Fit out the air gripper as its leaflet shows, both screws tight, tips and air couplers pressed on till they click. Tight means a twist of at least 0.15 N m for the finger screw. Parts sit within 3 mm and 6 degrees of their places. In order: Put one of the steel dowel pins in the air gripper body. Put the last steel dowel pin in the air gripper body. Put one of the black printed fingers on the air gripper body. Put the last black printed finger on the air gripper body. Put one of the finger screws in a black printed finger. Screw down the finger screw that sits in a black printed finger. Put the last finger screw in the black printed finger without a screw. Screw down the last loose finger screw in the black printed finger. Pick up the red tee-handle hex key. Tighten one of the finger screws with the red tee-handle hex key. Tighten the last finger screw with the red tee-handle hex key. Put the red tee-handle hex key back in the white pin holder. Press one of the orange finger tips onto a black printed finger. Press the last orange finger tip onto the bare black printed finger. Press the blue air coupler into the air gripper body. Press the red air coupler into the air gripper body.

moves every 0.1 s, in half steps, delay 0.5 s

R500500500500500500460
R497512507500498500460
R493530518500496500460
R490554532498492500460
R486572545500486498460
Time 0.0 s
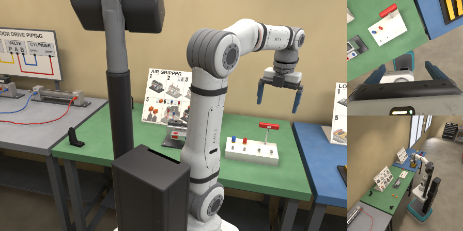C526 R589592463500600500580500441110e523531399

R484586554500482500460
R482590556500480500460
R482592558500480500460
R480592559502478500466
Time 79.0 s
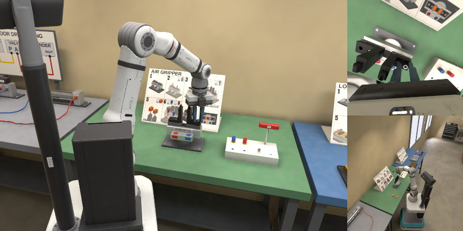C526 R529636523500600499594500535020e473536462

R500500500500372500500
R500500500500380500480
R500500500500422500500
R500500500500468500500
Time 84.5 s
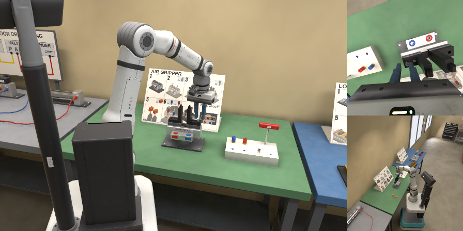C526 R531631521500600500408500540021e472535461

R567514469498388500500
R565516469500390500500
R565518469500390500500
R565518469500390500500
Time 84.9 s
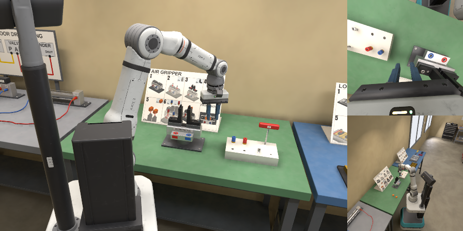C526 R546631515500600501403500477026e478537461

R564520470500388500500
R564522470500388500500
R565524469500390498500
R567528469500390498500
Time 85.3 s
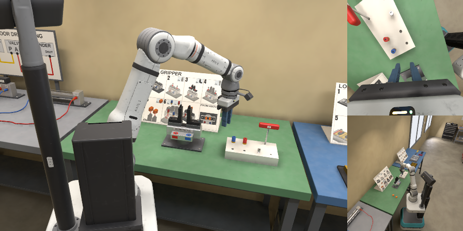C526 R560633508499600501447500415026e487540462

R569534467500390500500
R571540466498390500500
R565548469500400500500
R554554476500416498500
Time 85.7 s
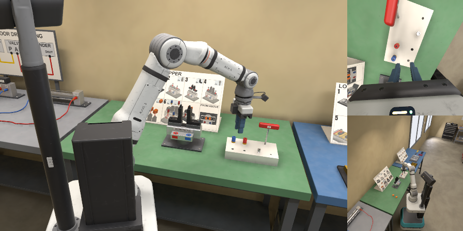C526 R573638502499600500522501403026e496544463

R534552484500446498500
R515542493500474498500
R502524498500492500500
hold
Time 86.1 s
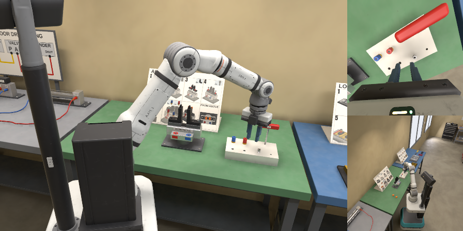C526 R587645496499600500584501445026e507551463

hold
hold
R500498500500500500474
hold
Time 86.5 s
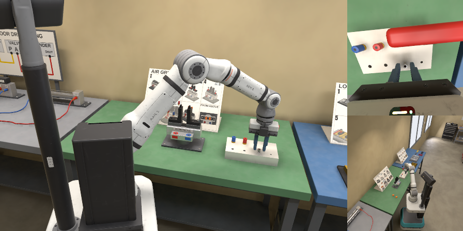C526 R593655493500600500597500476026e515557463

hold
hold
hold
hold
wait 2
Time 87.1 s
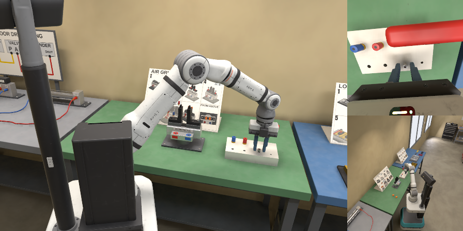C526 R593655493499600500597500476022e515557463

R500482500
R496460503500496500500
R481434508500484500500
R462420515500468500500
R441414523500454500500
R428416530500446500500
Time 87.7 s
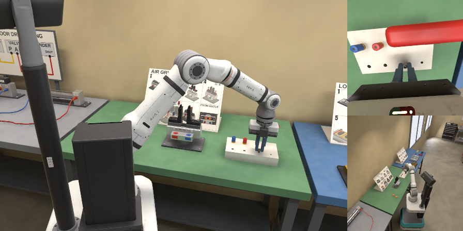C526 R593655493499600500597500476012e515557463

R420422531500440500500
R415428534500434500500
R411432535498430502500
R409436535498428502500
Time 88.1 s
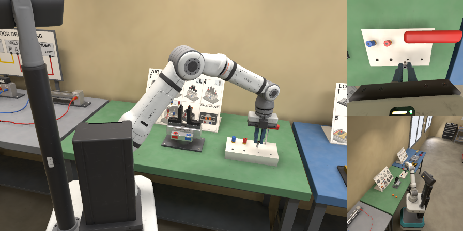C526 R590643495500600500599500487012e509552462

R409440537500426502500
R405442538500422502500
R403446538500420502500
R401452539500420500500
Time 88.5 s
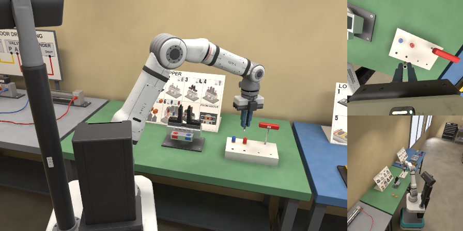C526 R574628501501600500596499528012e494543461

R400458541500420500500
R396462542500420502500
R396470542500422502500
R394480542500424502500
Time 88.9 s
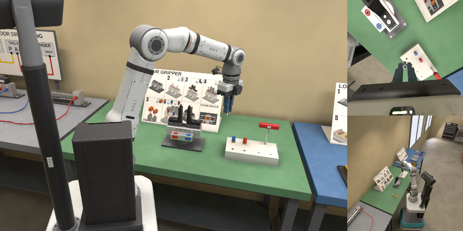C526 R555615508500600500569500573012e480537458

R394496542500426502500
R396514544500428502500
R404540540500432502500
R415564536500436500500
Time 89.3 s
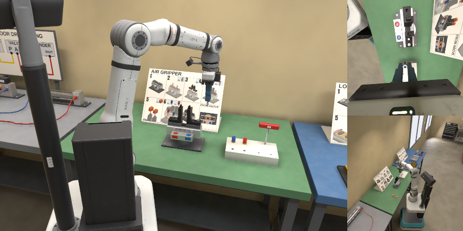C526 R535606516501600500518500598012e467533454

R438584526500442500500
R461594518500450502500
R481582510500464502500
R493560503500476502500
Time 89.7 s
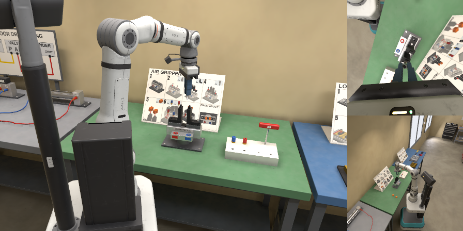C526 R513605524501600500466500594012e459532450

R498532500502488500500
R500512500
R500502500500500500500
hold
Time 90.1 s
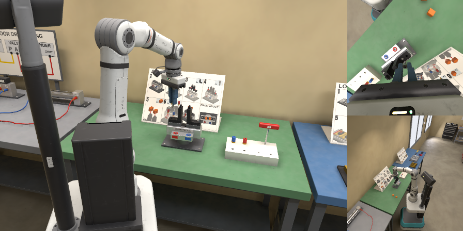C526 R500620530501600500431501572012e458532452

hold
hold
hold
R500504500
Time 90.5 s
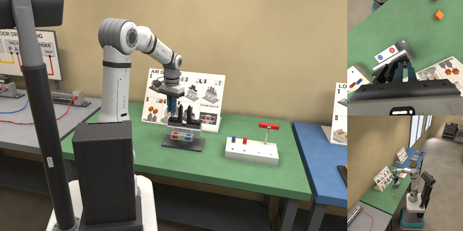C526 R499628530500600500423500564012e460532455

R500510498
R500514498
R502514500
R502512500
R500510500
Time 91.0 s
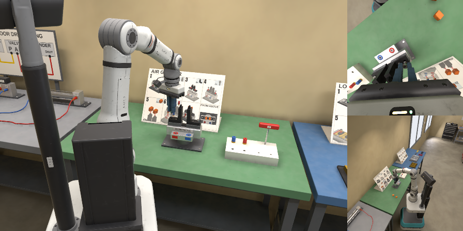C526 R499629530500600500423500564012e460532455

hold
R500502500
hold
hold
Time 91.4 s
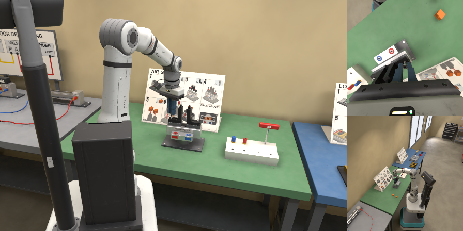C526 R499631530500600500423500564012e460532456

R500506500
R500510500
R500514500
R500512500
R500510500
